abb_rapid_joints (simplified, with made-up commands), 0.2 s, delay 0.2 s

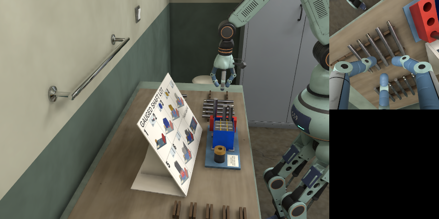R joints 17 15 116 4 41 -31, 397 -123 171, 2 0 -100, 98 19 2, 34, tips 0 -25 146, 21 13 147, -22 13 146. Torso joints 280. Base. Camera 873 1107 750, -15 -87 -47, -98 18 -3
MoveAbsJ [17.1,15.2,116.2,3.9,40.5,-30.8], v10, fine, tool0;
g_MoveTo 34.0;
Set_thumb [0.0,-24.9,146.5];
Set_index [21.5,12.6,146.6];
Set_middle [-21.8,12.7,146.2];
Set_torso [279.8];
Set_base [0.0,0.0,0.0];

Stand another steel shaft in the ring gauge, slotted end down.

MoveAbsJ [24.0,18.8,116.3,4.9,37.5,-68.7], v200, fine, tool0;
g_MoveTo 34.1;
Set_thumb [0.0,-24.7,146.4];
Set_index [21.6,12.2,146.6];
Set_middle [-21.9,12.7,146.1];
Set_base [0.2,0.2,0.0];
